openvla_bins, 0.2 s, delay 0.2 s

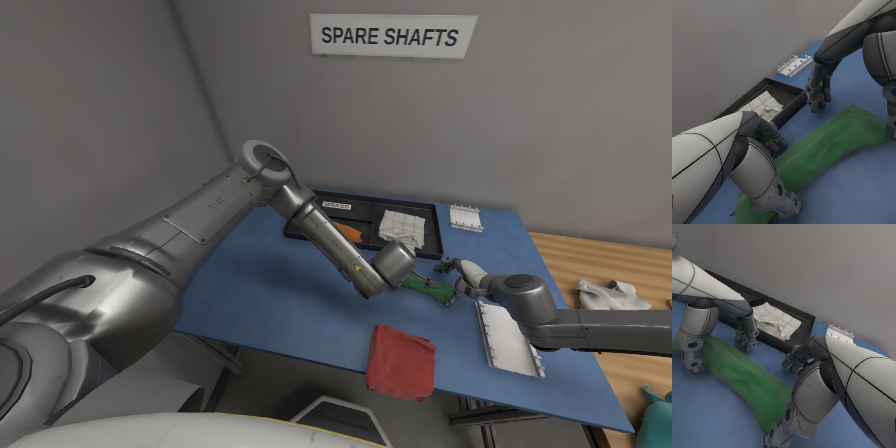R 317 181 665, -28 60 75, 13 -75 64, 91, tips 10 -3 134, 25 104 135, 6 103 135, -12 104 131. L 206 160 700, 7 71 70, -43 66 -62, 72, tips 11 -7 134, 25 -95 136, 6 -95 135, -12 -96 132. Base. Head 12 46. Camera 634, 0 -69 -72

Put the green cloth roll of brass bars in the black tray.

127 130 127 128 128 128 219 128 128 128 128 128 128 128 128 128 128 128 128 128 128 128 128 128 128 176 128 128 128 128 128 128 128 128 128 128 128 128 128 128 128 128 128
